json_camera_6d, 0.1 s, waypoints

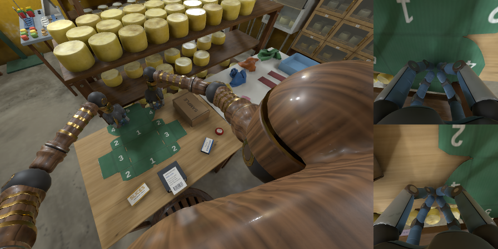R -233 -134 1039, -6 58 81, -97 -22 8, 14, tips 0 -18 179, 15 -1 178, -1 16 178, -17 0 179. L -442 -22 962, 4 37 93, -22 91 -35, 15, tips 0 17 178, 18 0 179, 0 -17 179, -18 0 179. Base. Camera 819, 0 -54 -84
{"right": {"position": [-0.233, -0.134, 1.039], "rotation": [-0.227, 0.784, -0.577, -0.972, -0.220, 0.082], "gripper": 0.014, "thumb": [0.000, -0.018, 0.179], "index": [0.015, -0.001, 0.178], "middle": [-0.001, 0.016, 0.178], "ring": [-0.017, 0.000, 0.179]}, "left": {"position": [-0.442, -0.022, 0.962], "rotation": [0.974, 0.193, -0.121, -0.224, 0.910, -0.349], "gripper": 0.015, "thumb": [0.000, 0.017, 0.178], "index": [0.018, 0.000, 0.179], "middle": [0.000, -0.017, 0.179], "ring": [-0.018, 0.000, 0.179]}, "base": [0.000, 0.000, 0.000]}

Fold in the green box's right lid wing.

{"right": {"position": [-0.241, -0.134, 1.032], "rotation": [-0.158, 0.602, -0.783, -0.903, -0.409, -0.132], "gripper": 0.020, "thumb": [0.000, -0.019, 0.179], "index": [0.022, 0.003, 0.181], "middle": [0.003, 0.022, 0.180], "ring": [-0.017, 0.000, 0.178]}, "left": {"position": [-0.441, -0.017, 0.968], "rotation": [0.974, 0.198, -0.114, -0.226, 0.913, -0.340], "gripper": 0.030, "thumb": [0.000, 0.031, 0.184], "index": [0.018, 0.000, 0.179], "middle": [0.000, -0.018, 0.179], "ring": [-0.018, 0.000, 0.179]}, "base": [0.000, 0.001, 0.000]}
